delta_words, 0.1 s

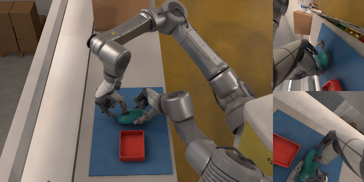R -72 852 809, 46 89 -5, -88 46 9, 17, tips 15 27 135, 17 72 135, 7 47 80, -11 43 71. L -8 859 812, -66 75 2, 4 6 -100, 33, tips 13 -14 134, 18 -79 136, 7 -48 67, -11 -46 60. Camera 891, -1 68 73, 100 1 0

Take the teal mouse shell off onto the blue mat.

R right 2 down 11 away 1 tipright 2 close 15t502509499i500500500m500501500r499500500 L right 1 up 2 near 1 tipaway 0 close 15t503468493i503531489m500500500r500501501
